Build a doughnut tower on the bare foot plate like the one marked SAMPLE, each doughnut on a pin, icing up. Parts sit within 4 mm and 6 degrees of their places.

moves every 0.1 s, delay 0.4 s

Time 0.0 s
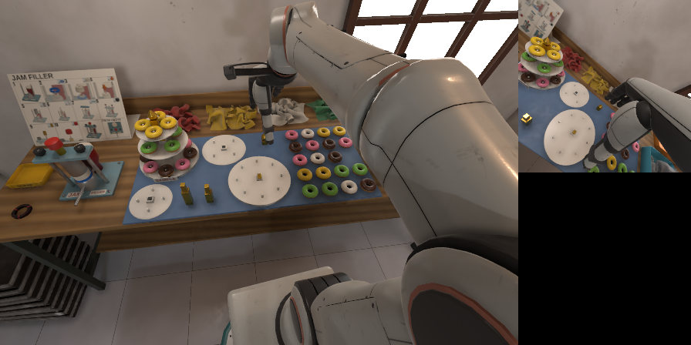C549 R506597385500600500477500597136t521485675i530648677m506649678r482650673l460647646e538529253

hold
R501500500 B500495504
B499484514
B499468527
B499455537
B499446544
R501499500 B499444547
B499448545
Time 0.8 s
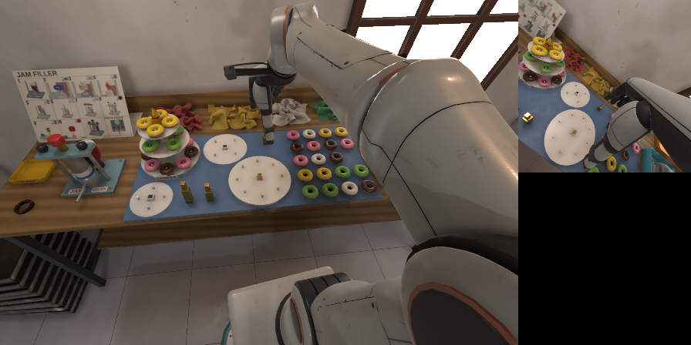C549 R506597385501600500477500597136t521485675i530648677m506649678r482650673l460647646e539529253

B499455539
B499467528
B499481516
hold
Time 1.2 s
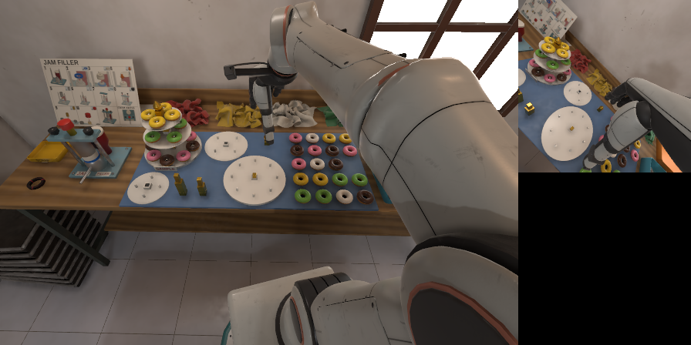C549 R506596385500600500477500597136t521484675i530648677m506649678r482650673l460647646e538529253

hold
hold
hold
hold
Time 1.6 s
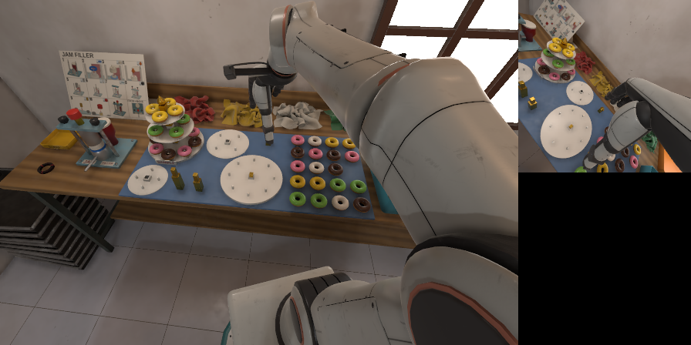C549 R505597385500600500477500597136t521484675i530648677m506649678r482650673l460647646e537529253

Rm500498500
Ri497500500m500479499r500489502l500498501
Ri494500500m500443482r500447494l502472509
Ri493500499m502425449r502413457l508428497
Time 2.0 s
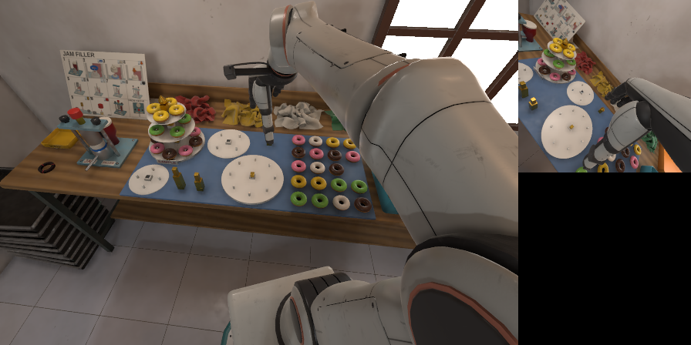C549 R506596385500600500477500597136t521484675i530648677m506649678r482650673l460647646e538529253

Rm503444435r504430429l510415458
Rm503476453r502471435l506448433
Ri499500500r501496468l502486453
Rm500499494l500502479
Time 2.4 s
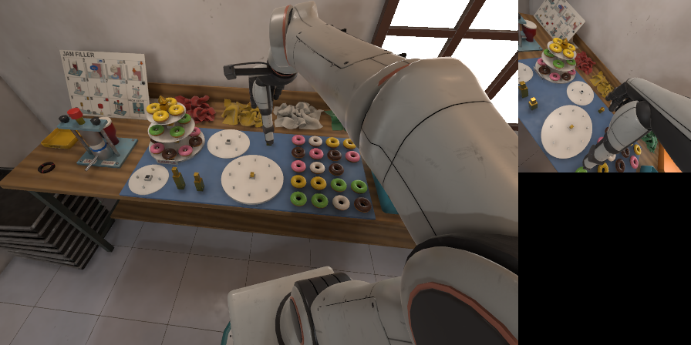C549 R506596385500600500477500597119t521484675i525648677m505601666r482607670l462625654e538529253

Rr500500497l501501494
Rl501501496
hold
hold
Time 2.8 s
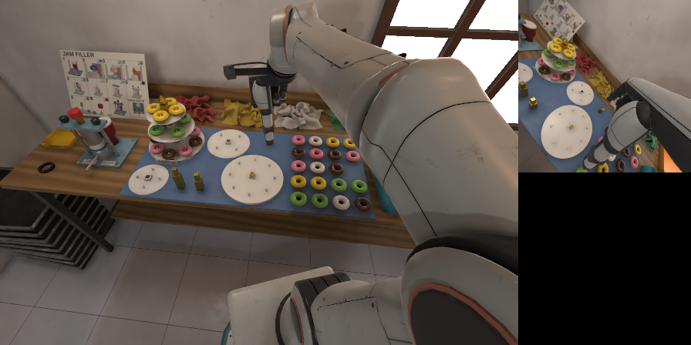C549 R506596385500600500477500597099t521484675i522648676m509562606r485556596l469555589e538529253

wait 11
R506504501t500501500i500495501
R514510503500499500500t500506502i500487502
R524517505500497500500t500511501i500483501
R532523507500496500500t500515501i500486501
R538527509500496501500t500511500i500488500
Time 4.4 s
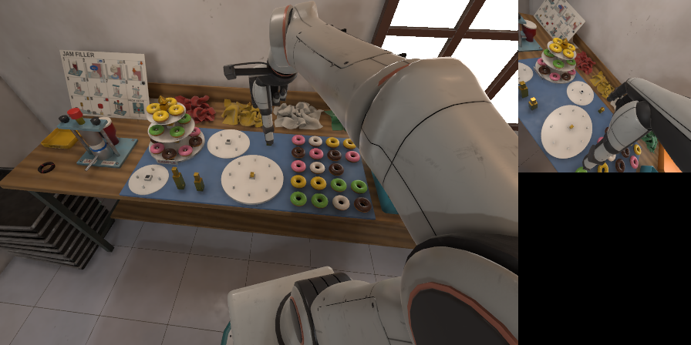C549 R506596385500600500477500597100t521484675i522648676m508562606r486557594l470556585e538529253

R541530509500495500500t500510500i500495500
R543530509500494500500t500511500i500496500
R542529509501494500500t500502500i500499500
R542530509501493499500t500506500i500489500m500500498r500500498l500500498
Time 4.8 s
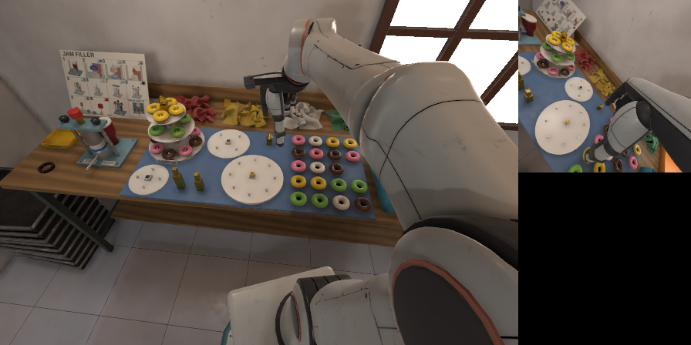C549 R517605388500600500472500596075t522499677i522628678m508562606r486557594l470556585e535528257

R542531509500493499500t500501500i500498500m501500500r501500500l500500499
R541530509500493499500t500503500i499500500m500500501r500500501
R541530509500493499500t500502500i500499500m500500501r500500501
R541531509501493499500t500515499i501484499m500500497r500501497l501500498
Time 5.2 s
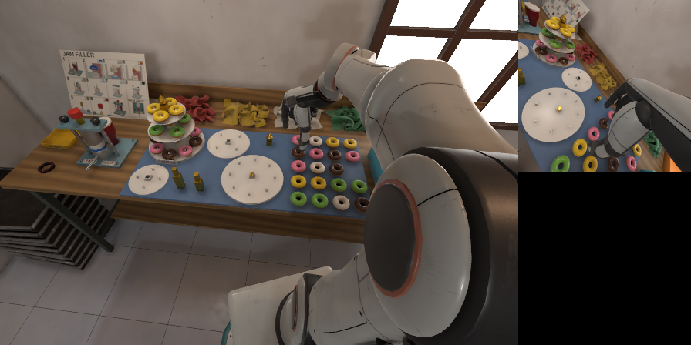C549 R533617392499600500464500593063t522508677i522623678m508562606r486557594l470556585e534528264

R540531509501494500500t499501500i500501500m500501500r500501500l501500500
R541531509500494500500t500498500m500500501r500500501
R540532509500494499500
R538532508501495499500
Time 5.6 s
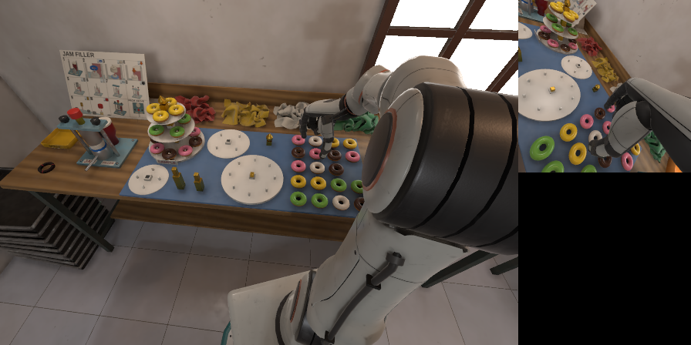C549 R553632397500600500452500588056t522512677i521617678m509562605r486557594l470556584e540529284

R535531507501496499500
R527526506500497499500
R518521504
R509512501
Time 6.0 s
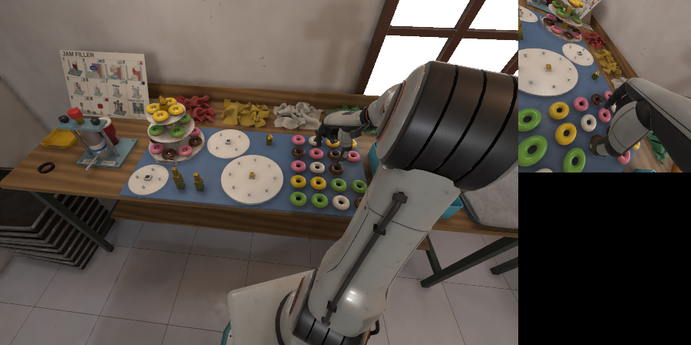C549 R569644400499600499445500584056t521514677i521619678m509562605r486557594l470556584e549533296

R503506499501500499500
R500501499
hold
hold
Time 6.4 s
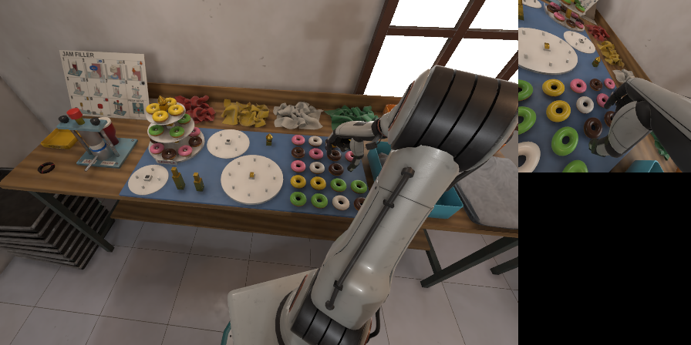C549 R581657403499600499441500581056t522513677i521620678m509562606r486557594l470556584e558539306

hold
hold
R499499499
R498498499
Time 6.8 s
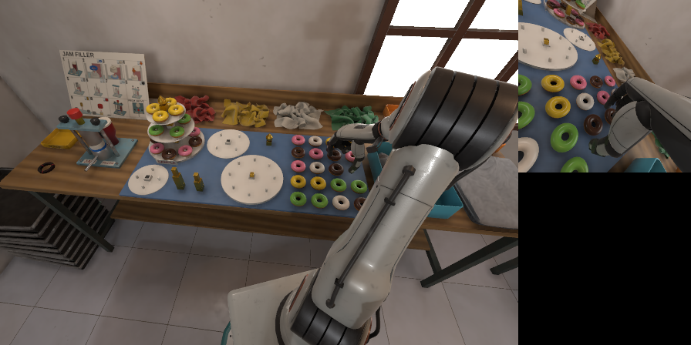C549 R582658403500600500441500581056t522513677i521620678m509562606r486557594l470556584e559540307

hold
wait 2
R498509500t500506500i500495500
R497518501t500511500i500489500
R497521501t500512500i500488500
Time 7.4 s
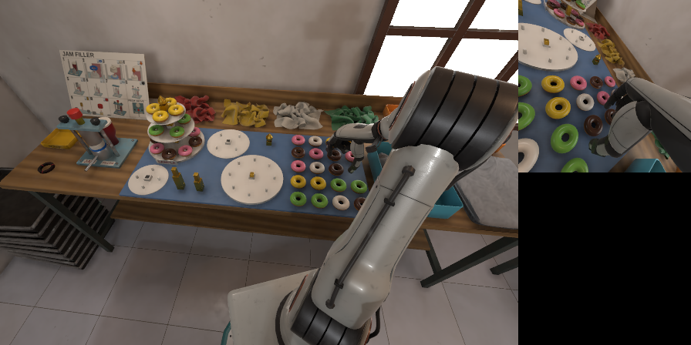C549 R582658403500600500441500581056t522513677i521620678m509562606r486557594l470556584e558539306

R498518500t499510500i500488500
R499512500t500503500i500494500
R499506499t500502500i500496500
R499502499i500497499m500500499r500500499
